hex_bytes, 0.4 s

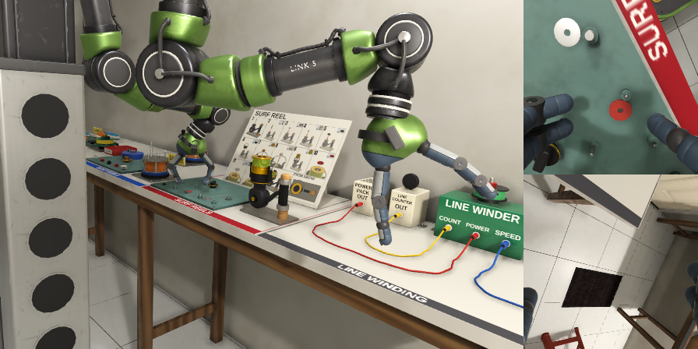R 250 153 539, 52 82 -24, 81 -56 -14, 126, tips 0 -75 146, 12 74 147, -12 74 147. L -199 302 1231, 4 100 1, -98 4 -17, 61, tips 0 40 139, 12 -39 140, -12 -39 140. Base. Camera 338, 1 21 98, 100 -7 0

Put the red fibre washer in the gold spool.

8008008008008008000008008008008008008008008008007BF8428DE74980773B830800800800800800800800800800800800800
